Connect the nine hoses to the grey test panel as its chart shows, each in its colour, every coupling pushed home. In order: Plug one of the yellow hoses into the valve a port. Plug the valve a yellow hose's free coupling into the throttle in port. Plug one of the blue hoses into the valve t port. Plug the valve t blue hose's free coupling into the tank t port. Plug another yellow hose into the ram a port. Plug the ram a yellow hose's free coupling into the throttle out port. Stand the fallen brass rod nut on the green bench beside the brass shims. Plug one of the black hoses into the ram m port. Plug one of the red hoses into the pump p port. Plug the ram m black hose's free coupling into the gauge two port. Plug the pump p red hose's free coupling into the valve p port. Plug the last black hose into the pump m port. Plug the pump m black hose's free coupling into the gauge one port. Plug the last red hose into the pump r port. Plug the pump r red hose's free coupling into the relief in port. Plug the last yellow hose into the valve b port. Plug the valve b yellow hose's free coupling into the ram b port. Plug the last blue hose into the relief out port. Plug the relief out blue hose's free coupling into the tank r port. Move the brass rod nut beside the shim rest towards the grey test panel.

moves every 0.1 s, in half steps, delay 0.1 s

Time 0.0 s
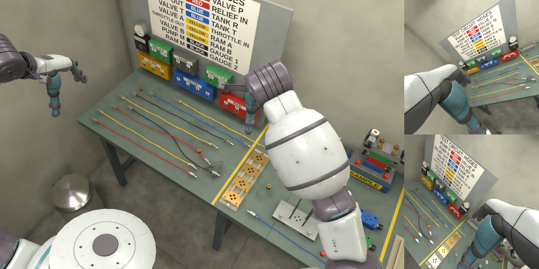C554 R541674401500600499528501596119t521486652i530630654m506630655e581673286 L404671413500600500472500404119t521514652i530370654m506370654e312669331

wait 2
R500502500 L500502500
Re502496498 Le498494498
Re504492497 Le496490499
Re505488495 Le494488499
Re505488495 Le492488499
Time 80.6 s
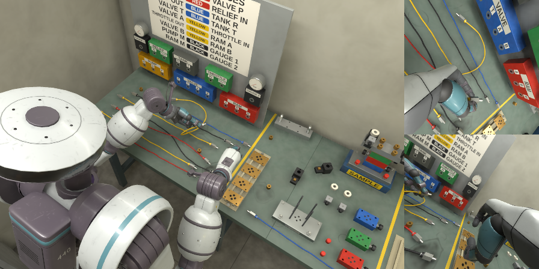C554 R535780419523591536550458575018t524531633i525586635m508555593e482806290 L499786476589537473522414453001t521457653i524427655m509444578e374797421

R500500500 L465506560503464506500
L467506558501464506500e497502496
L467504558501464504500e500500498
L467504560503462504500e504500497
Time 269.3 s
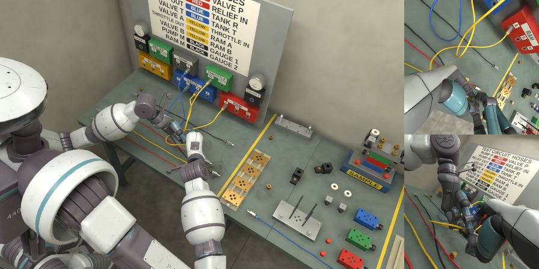C554 R496786447504585553506447585005t525540634i528574636m509556579e510756283 L491785448570531435494412452001t521458653i525428655m509444579e350795449

R510496498t500490500i497513499m500498509
R529488493t500494500i498508499m500498509
R548474486t500499500i499503500m500500507
R562456480i500499500m500501505
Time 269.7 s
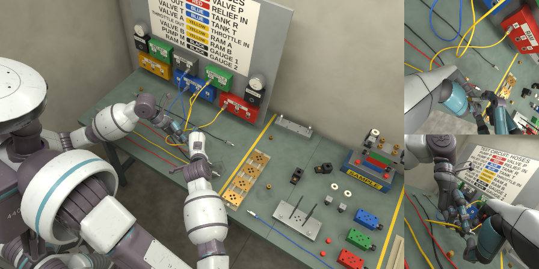C554 R498785447504585553506447585020t525530634i526586635m509554588e512753283 L490785448570531435494412452001t521458653i525428655m509444579e350795449

R565444475498504500500 L500500500
R560442470496510501500t500501500
R542466473492518503500 L501496504498496500500
R520502483488528504500 L502486510494488499500
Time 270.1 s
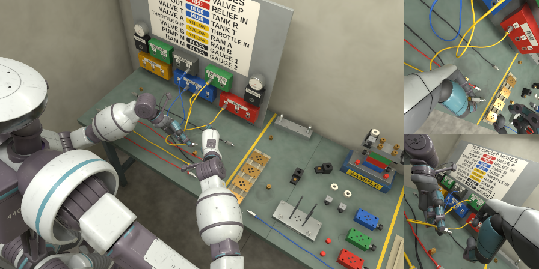C554 R513773441506586551510449585019t524531634i526585635m509555592e520736278 L491785448570531435494412452001t521458653i525428655m509444579e349795449

R504528489486534504500 L503478516490480500500e500500500
R496536490486534504500 L503468522488472500500e495492517
R496536490486534504500 L506460527486466498500t504480493e502494510
R495538493486534502500 L506460527484464499500e510502496
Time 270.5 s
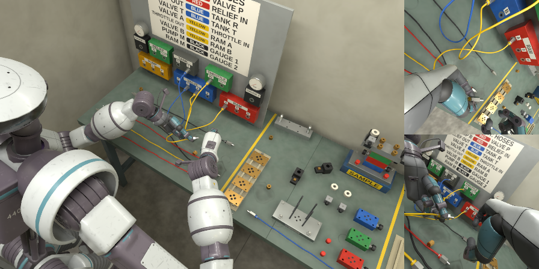C554 R515778438512590541529457585019t524531634i526585635m509555592e513749279 L491780452578527444500410457001t521458653i525428655m509444579e349795450

R495532493488530502500 L508460525484464499500e508494509
R497522494492522501500 L508458525484464499500e510492511
R498512498494514501500 L508458527483466497500e521500495
L508460525484466499500e533508478
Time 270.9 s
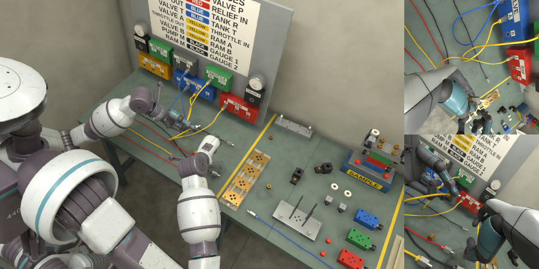C554 R514785435518594530548465580019t524531634i526585635m509555592e505763284 L494770459592519467509405472001t522458653i525428655m509444579e351794451

L510460527484464499500e541506475
L515458530484464499500e551504467
L523466543484464499500e563504462
L534472559484464499500
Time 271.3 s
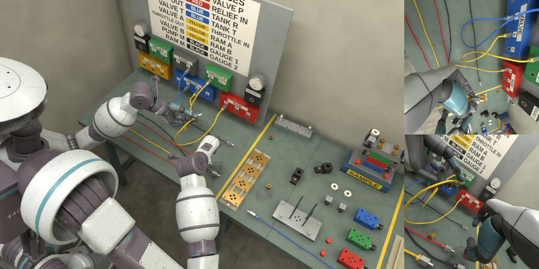C554 R514785435518594529550466580019t524531634i526585635m509555592e504765286 L496761467598515490513402487001t522458653i525428655m509444579e360795446

L542484572486466498500
L550492583488472500500e560478507
L552502587490478500500t505480493e553474518
L552506583494484499500e546472521
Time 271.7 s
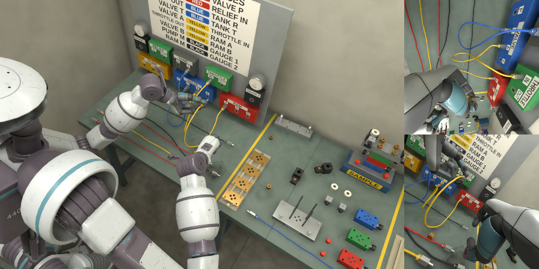C554 R514785435518594529550466580019t524531634i526585635m509555592e504765286 L506758484599514510514401500001t522458653i525428655m509444579e374793443

L548512573496490501500e538474520
L545510566498494500500e534474523
L539512556500496500500e521474531
L532512548e510476535
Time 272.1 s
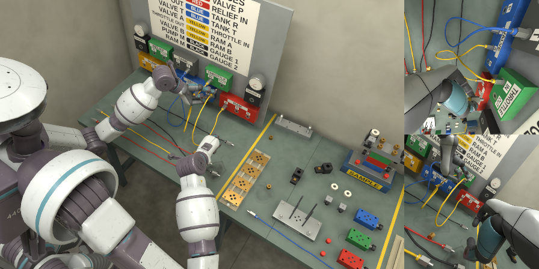C554 R514785435518594529550466580019t524531634i526585635m509555592e504765286 L516760499598514516513401505001t523458653i525428655m509444579e382787448

L520508533e504482526
L508506515
Lt501479493i503523491
hold
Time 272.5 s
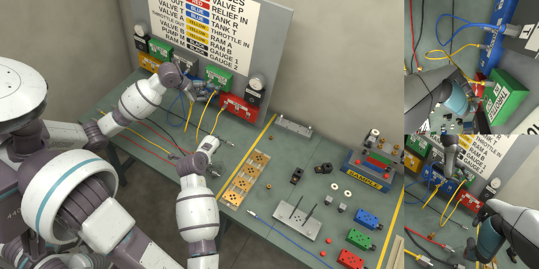C554 R514785436518594529550466580019t524531634i526585635m509555592e504765286 L519762505598514517513401504001t523458653i525428655m509444579e384783453

hold
hold
hold
hold
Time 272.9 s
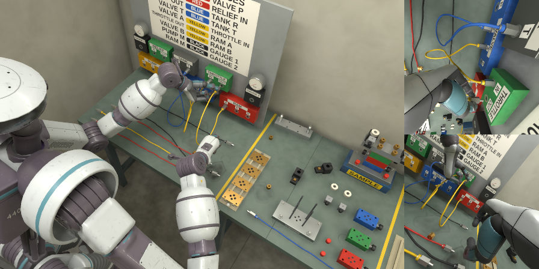C554 R514785435518594529550466580019t524531634i526585635m509555592e504765286 L519761505598514517513401504001t521458653i525428655m509444579e384783453

L503500504496498503500
L505502507495498505500
L506502509495498505500
L506504509494498503500
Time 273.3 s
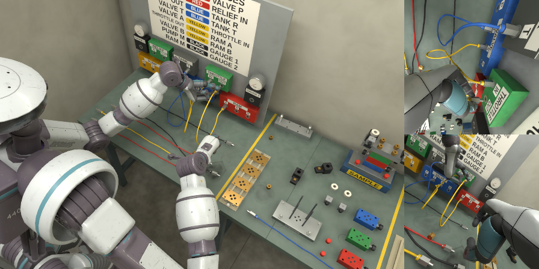C554 R514785435518594529550466580019t524531634i526585635m509555592e504765286 L520762506597516518515401507001t521458653i525428655m509444579e385782454

L506500509
L505500507
L505500507
L505500507
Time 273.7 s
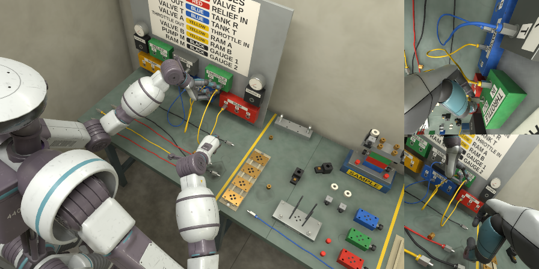C554 R514785435518594529550466580019t524531634i526585635m509555592e504765286 L521762508597517518516402509001t521458653i525428655m509444579e387781454

L505500507e500492512
L506498509e497490517
L506498511e500490512
L508498511e505492507
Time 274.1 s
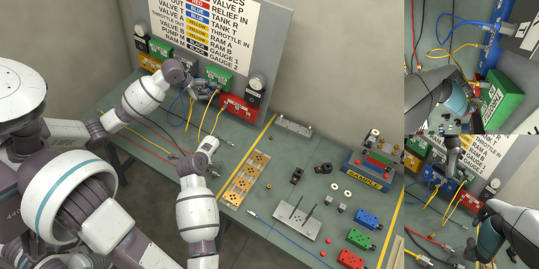C554 R514785435518594529549466580019t524531634i526585635m509555592e504765286 L522762509597518518516402509001t520457652i525428655m509444579e387780456

L500500500500500500500
hold
hold
hold
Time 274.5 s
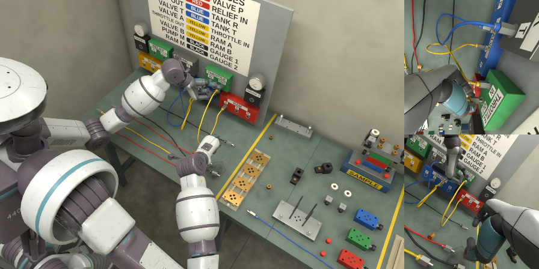C554 R514785435518594529550466580019t524531634i526585635m509555592e504765286 L521763509597518518516402509001t519457652i525428655m509444579e387780456

hold
hold
hold
hold
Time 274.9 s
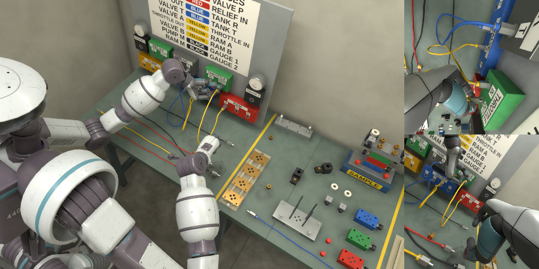C554 R514785435518594529549466580019t524531634i526585635m509555592e504765286 L521763509597518518516402509001t519457652i525428655m509444579e387780456

hold
L502498502t505475491i504527489
L503496504502500502500t506472489i505530487
L503496504508500509500t506471489i506531487
L505496503513500516500i506531486
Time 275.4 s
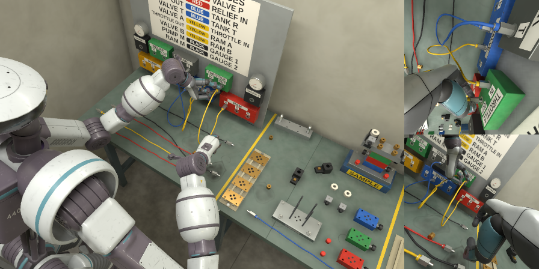C554 R514785435518594529549466580019t524531634i526585635m509555592e504765286 L522762509597518518517402509001t519457652i524428655m509444579e387779456

L505496503513500520500i506532486
L505496503510500515500
L505498505500500500500
L505500507490500485500
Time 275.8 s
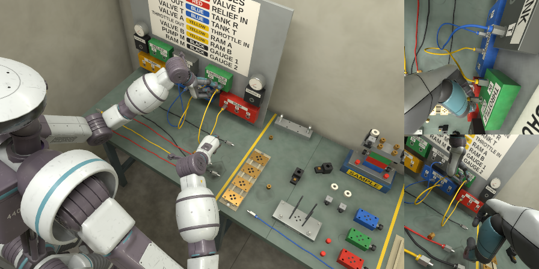C554 R514785435518594529549466580019t524531634i526585635m509555592e504765286 L522762509594527520528404502000t519457652i524428655m509444579e390776460

L503502508484500474500e485524480
L505504505481500471500e480528477
L505502507484500474500
L505500507491500483500
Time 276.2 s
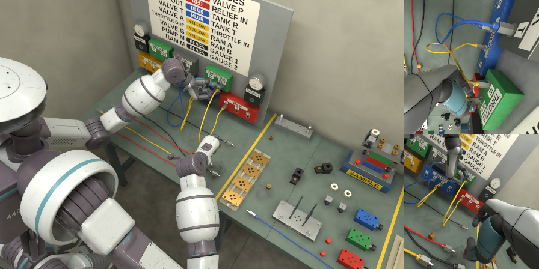C554 R514785435518594529549466580019t524531634i526585635m509555592e504765286 L522762509597516518514402512000t518456652i524428655m509444579e387780456

L505498507504500501500
L505496505513500516500
L505494505512500514500
hold
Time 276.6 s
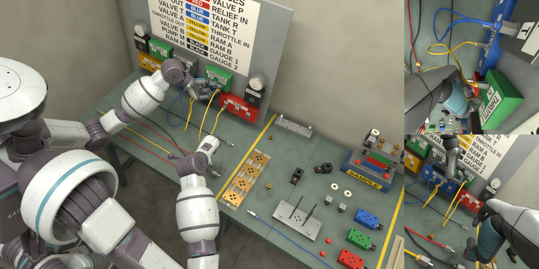C554 R514785435518594529549466580019t524531634i526585635m509555592e504765286 L522762510597514518511401513000t518456652i524428655m509444579e387780456

hold
hold
hold
hold
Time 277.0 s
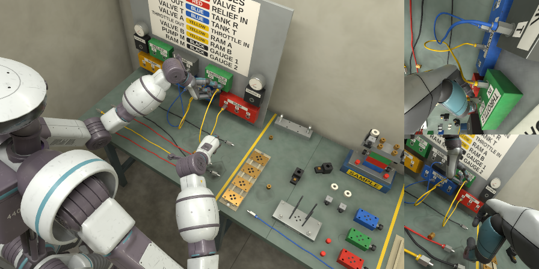C554 R514785435518594529549466580019t524531634i526585635m509555592e504765286 L522762510597518519516402509000t518456652i524428655m509444579e388779456

hold
hold
hold
hold
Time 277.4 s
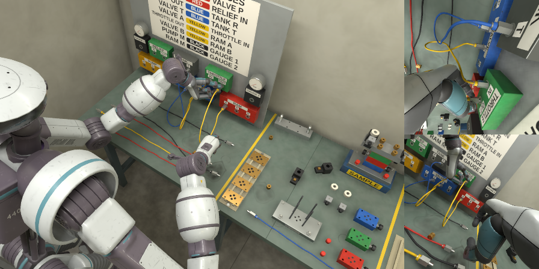C554 R514785435518594529549466580019t524531634i526585635m509555592e504765286 L522762510597518519516402509000t518456652i524428655m509444579e388779456

hold
hold
L500500500500500500500
hold
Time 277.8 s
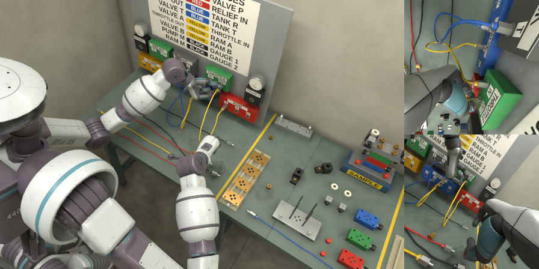C554 R514785435518594529549466580019t524531634i526585635m509555592e504765286 L522762510597518519516402509000t518456652i524428655m509444579e388779456

L502500502t506470488
hold
hold
L500500500
hold
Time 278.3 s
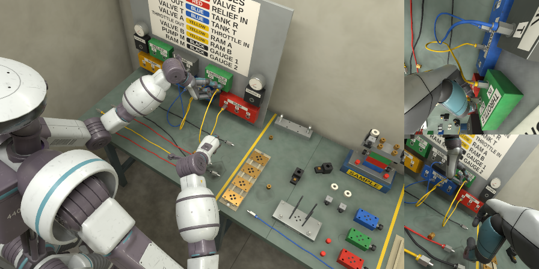C554 R514785435518594529550466580019t524531634i526585635m509555592e504765286 L522763510597518519516402509000t519457652i525428655m509444579e388779456

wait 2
L502498502t506471489
L505496503t505481493i503521491m500500502
L505496503t504498499i500502498m500502509
Lt503509501i499490500m500500509
Lt503511501i499489500m500501506
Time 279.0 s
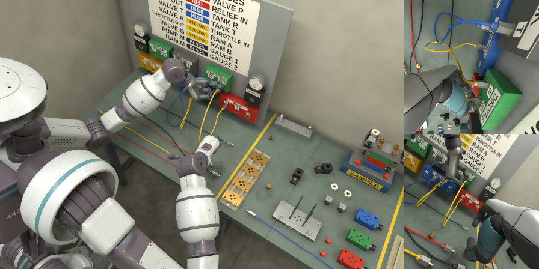C554 R514785435518594529550466580019t524531634i526585635m509555592e504765286 L522762510597518519516402509001t519457652i524427655m509445582e388779456

R502500500 L498498500t502511501i499489500m500500503
R511498490 L477496494t500505500m500500503
R521494480 L457492487504500501500t500501500i499496500
R532494471 L463490486513494506500m500500503e491520479
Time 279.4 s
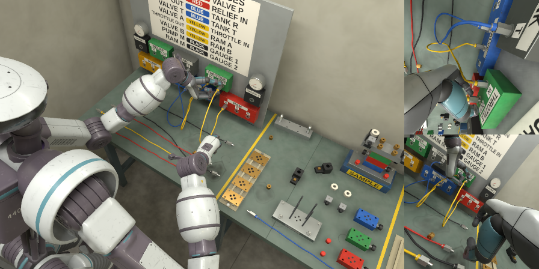C554 R515785435518594529549466580019t524531634i526585635m509555592e504764285 L522762510597518519516402509017t522468653i523415655m509446588e387780456

R537492468 L480490487520490511500t500499500i500501500e513512468
R534494470 L496492486523488515500i500503500m500500502e525508466
R525496480 L500490488525486514500i500504500e525504470
R513500490 L498494490527484514500e524504472
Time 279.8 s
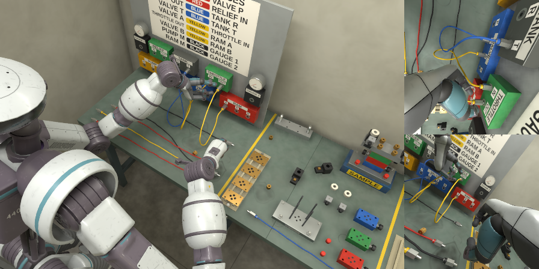C554 R521783429518594529549466580019t524531634i526585635m509555592e507756277 L515760507595521525521402500018t522468653i523414655m509446592e387783451

R504498497 L498492490527486514500e522502474
L498492490525486514500e521502476
L500492488525486514500e521500476
L500492488527486514500e519500477
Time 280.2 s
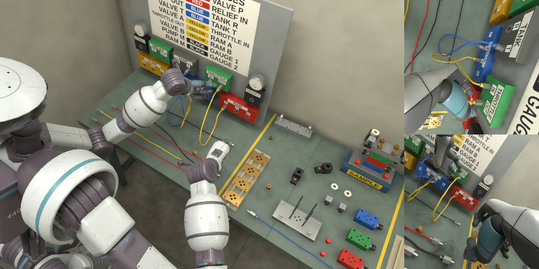C554 R524783427518594529550466580019t524531634i526585635m509555592e507754276 L514758506588525540534407483016t522467653i523417655m509445592e391784446

L500492488527484514500e517500479
L500494488524484512500e517500481
L500492490524486512500e517500481
L498494490525486514500e515498481
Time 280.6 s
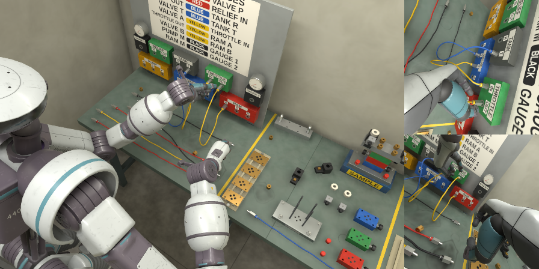C554 R524783427518594529550466580019t524531634i526585635m509555592e507754276 L514757504581525553545416471016t522467653i523417655m509445592e395784442

L498494490525486514500e516498483
L500492490526486512500e514498484
L500494490524486512500e514500484
L499494492520488511500e510498488
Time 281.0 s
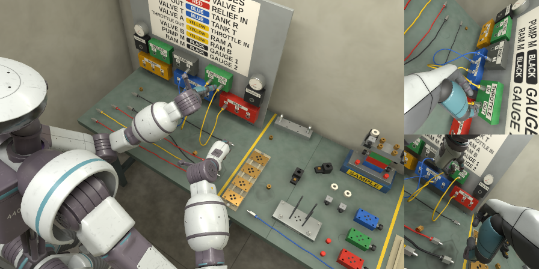C554 R524783427518594529550466580019t524531634i526585635m509555592e507754276 L513755502573522565557427461016t522467653i523417655m509445592e398784438

L499498494515492508500e507500491
hold
L500500498502498502500
hold
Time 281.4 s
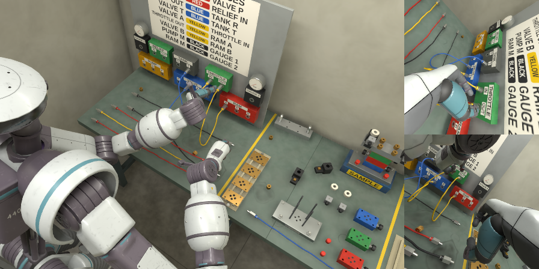C554 R524783427518594529550466580019t524531634i526585635m509555592e507754276 L513754501568519571563436457016t522467653i523417655m509445592e400783436

L500500500
hold
Lt499505501i500493501m499500505
Lt499519503i500478503m498495526
Lt500534501i507464501m497468552
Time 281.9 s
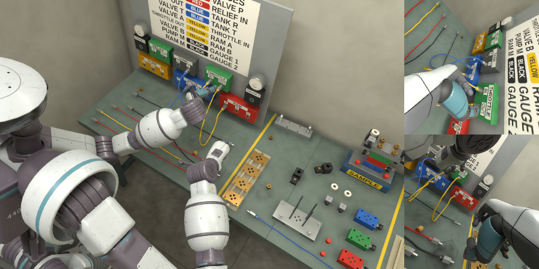C554 R524783427518594529550466580019t524531634i526585635m509555592e507754276 L513754501567519572564436457017t522468653i523415655m509445594e400783436

Lt501539498i510465498m500438554
Lt501528496i508477496m502438532
Li505486497m502455509
Li504490497m502479500
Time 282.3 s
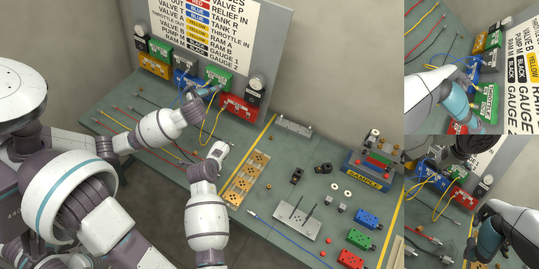C554 R524783427518594529550466580019t524531634i526585635m509555592e507754276 L513754501567519572564436457111t522511653i531376655m508384655e400783436

Li503493498
Li503495498
Lt499492502i500503501m500503500
L502504502t500489501i499509501m500507499
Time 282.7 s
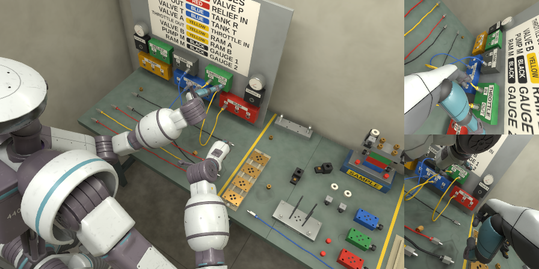C554 R524783427518594529550466580019t524531634i526585635m509555592e507754276 L513754501567519572564436457119t522513652i535368653m509370655e400783436

L504506501t500487501i499513502m500510500
L504506501t500489500i499512500m500511500
L504504501t500490500i500512500m500511500e504502489
L504504501t500489500i500512500m500511500
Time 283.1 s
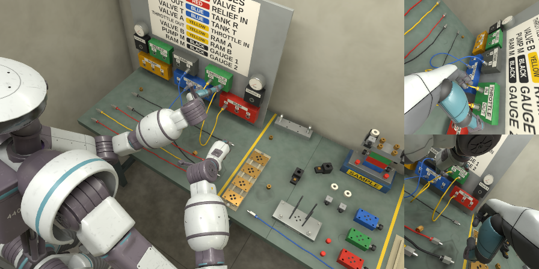C554 R524783427518594529550466580019t524531634i526585635m509555592e507754276 L513755501567519572564436457095t522497653i534382654m509382654e400783436

L506504501t500489500i500512500m500511500
L504504501t500489500i499513500m500512500
L504504501t500490500i499513500m501512500
L504506501t500491500i499513500m501512500e502502489
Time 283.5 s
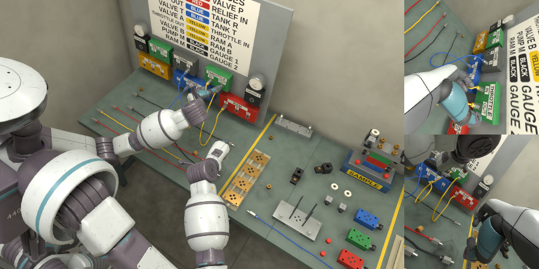C554 R524783427518594529550466580019t524531634i526585635m509555592e507754276 L514756502567519572564436457070t522484653i534393654m508395654e401784434

L506504501500500498500t500492500i499513500m501512500e504502487
L506504499t500492500i499512500m500512500e504502489
L508504499t500501500i499502500m500501500e503500493
L508506499t500491498i499507499m500505498e503500493
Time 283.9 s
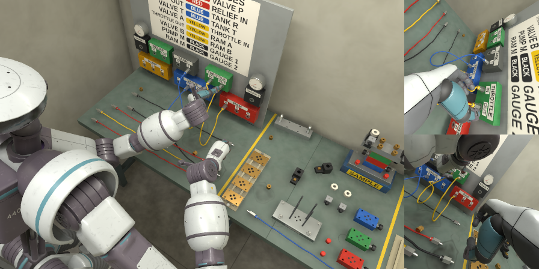C554 R524783427518594529550466580019t524531634i526585635m509555592e507754276 L514757502567519572564435458051t522475654i535402655m509407655e401784432

Lt499500500i499501500m501503500e503500495
Lt500497500i499501500
L504500499m500503501
Lt501491498i499507499m500503499
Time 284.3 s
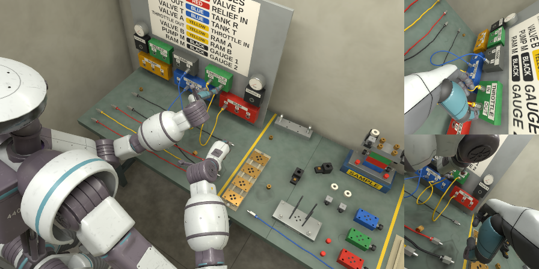C554 R524783427518594529550466580019t524531634i526585635m509555592e507754276 L515758502567519572564435458047t521472653i534400655m509411655e402784431

Lt500501500i499502500m500501500
Lt500499500m500502500
Lt501490498i499508499m500507498
Lt500501500i500504499m500501500
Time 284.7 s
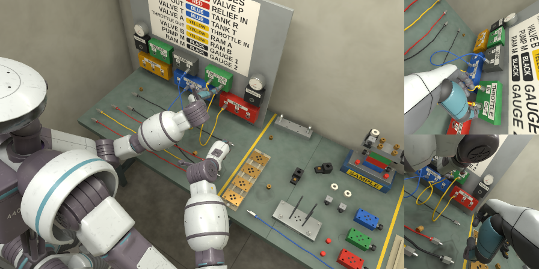C554 R524783427518594529550466580019t524531634i526585635m509555592e507754276 L515758502567519572564435458043t522470653i534400655m509413654e402784431

Lt500502501i499502500m500500501
Lt500493498i499508499m500504499
Lt500501500i499502500m500501500
Lt501490498i499508499m500506498
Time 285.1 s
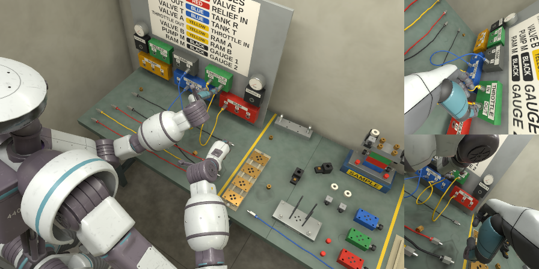C554 R524783427518594529550466580019t524531634i526585635m509555592e507754276 L515758502567519572564435458034t522463652i534401654m509418653e402784431

Lt499508502i499500500m500495501
L504500499t500495499i499506499m500503499
L506500499503500506500t499505501i499501500m500499501e502494510
L510502498508502511500t501491498i499507500m500505499e500490524
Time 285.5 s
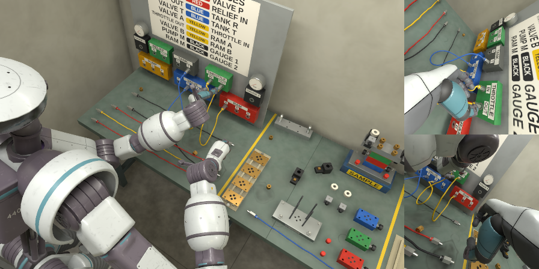C554 R524783427518594529550466580019t524531634i526585635m509555592e507754276 L515758502567519572564436458033t522463652i534401654m509418653e402784431

L514502496510502515500t501483496i499512499m499508498e500484536
L514506496511502517500t502481495i499515499m499509497e501482542
L515504495513502516500t499514503i499515500m500491502e501478544
L515504495513502516500i499516499e503476544
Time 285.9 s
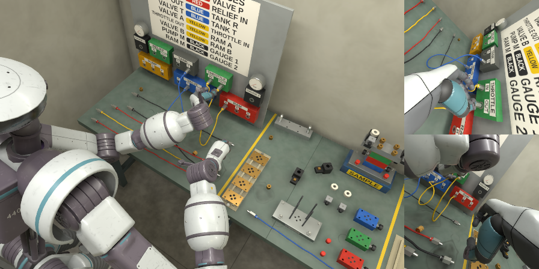C554 R524783427518594529549466580019t524531634i526585635m509555592e507754276 L517759502564521574571447453013t523448648i534402655m508426651e402781438

L517502495511504517500i499518499e505472544
L520506499511504518500i498520498e508472539
L526506508508504513500i498522497e512478522
L529508518i498520496
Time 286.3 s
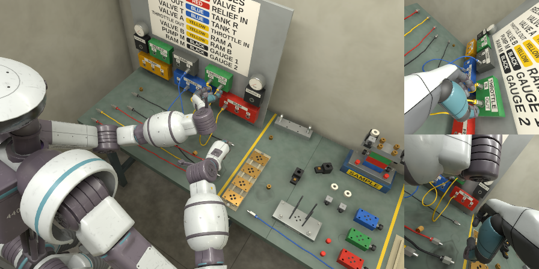C554 R523783427518594529549466580019t524531634i526585635m509555592e507754276 L519760502562522576576460450040t521470654i535406656m509414654e402776447

L522504513i498516496
L507502505i500495501
Li501490502
Li501489502
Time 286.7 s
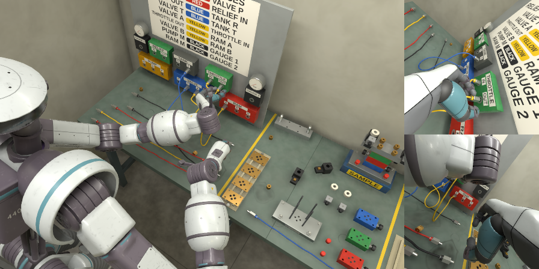C554 R524783427518594529550466580019t524531634i526585635m509555592e507754276 L522761504562522575576461448032t521471654i533424653m509413655e405774447

hold
Lt500495500i500503500m500503500
Lt500493500m500505500
Lt500493500i500505500m500505500
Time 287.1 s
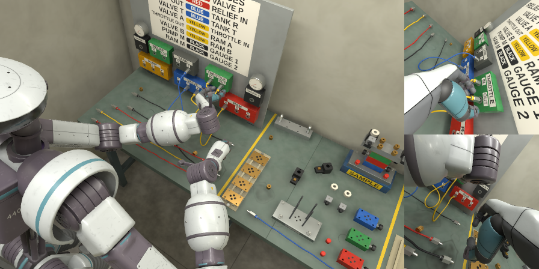C554 R524783427518594529550466580019t524531634i526585635m509555592e507754276 L522761504563523575576461448033t521468654i534416655m509414655e404774447

Lt500494500i500505500m500506500
Lt500495500i500505500m500506500
Lt500495500i500505500m500505500
Lt500495500i500505500m500506500
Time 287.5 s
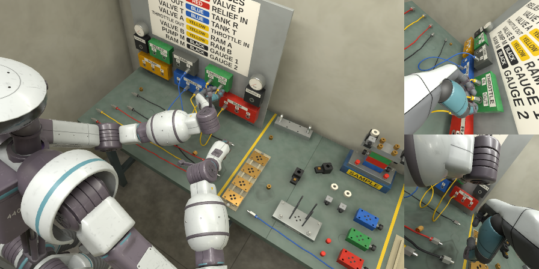C554 R524783427518594529550466580019t524531634i526585635m509555592e507754276 L522761504563522575576461448019t522461654i534422655m509421655e404774448

Lt500494500i500505500m500506500
Lt500494500i500505500m500501500
Lt500494500i500505500
Lt500494500i500506500
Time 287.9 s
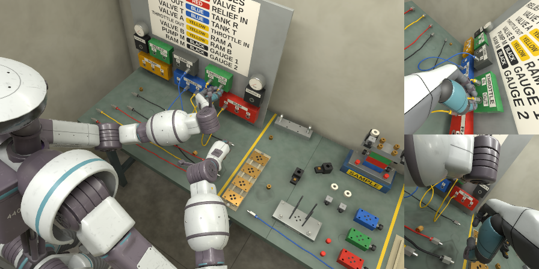C554 R524783427518594529550466580019t524531634i526585635m509555592e507754276 L522761504563522575576461448007t522454654i534427655m509425655e404774448

Li500506500
Lt500498499m500501499
Lt501488496i498506498m500506498
Lt502476490i497511495m499512495
